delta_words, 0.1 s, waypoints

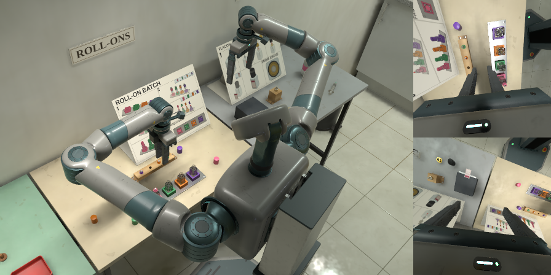R 203 1020 1352, 0 100 1, -63 1 -78, 128. L -100 1208 1027, 0 100 -1, 66 -1 -75, 31. Base. Camera 2137, 5 72 69, 100 -6 0

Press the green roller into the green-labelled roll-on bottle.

R right 0 tipaway 0 L right 10 down 40 away 90 tipaway 1 B500500500
